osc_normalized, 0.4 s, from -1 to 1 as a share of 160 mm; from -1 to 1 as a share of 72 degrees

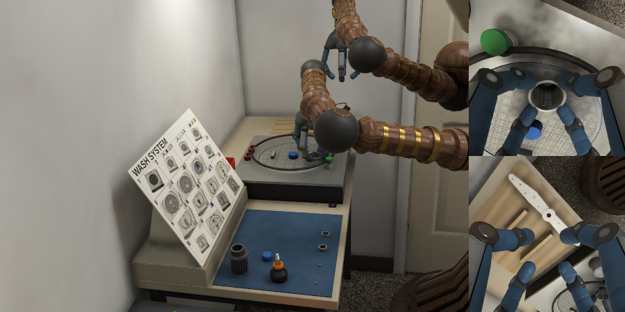R 462 -401 1108, 0 0 -100, 9 100 0, 55, tips 0 -37 179, 37 0 179, 0 38 179, -37 0 179. L 563 -40 947, 1 0 -100, -87 49 -1, 48, tips 0 34 178, 34 0 178, -1 -33 178, -34 1 178. Camera 507 1494 1679, 19 -88 -43, -98 -17 -10

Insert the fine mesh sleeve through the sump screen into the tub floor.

[-0.001, 0.000, 0.000, 0.000, 0.000, 0.000, 0.44, 0.000, 0.000, 0.000, 0.000, 0.000, 0.000, 0.000, 0.000, 0.000, 0.000, 0.000, 0.000, 0.009, 0.011, 0.000, 0.003, 0.002, -0.263, 0.66, 0.000, 0.000, 0.000, 0.000, 0.000, 0.000, 0.000, 0.000, 0.000, 0.000, 0.000, 0.000]
